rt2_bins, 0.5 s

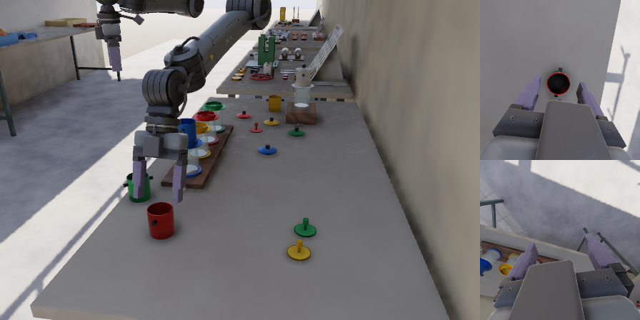R 463 6 241, 0 0 -100, 0 -100 0, 94. L 453 620 92, 19 28 -94, 83 -56 0, 72. Base. Camera 544 1311 469, -33 -85 -41, -93 36 0

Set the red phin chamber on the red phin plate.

0 128 128 128 128 128 128 0 128 128 119 128 128 128 60 128 128 128
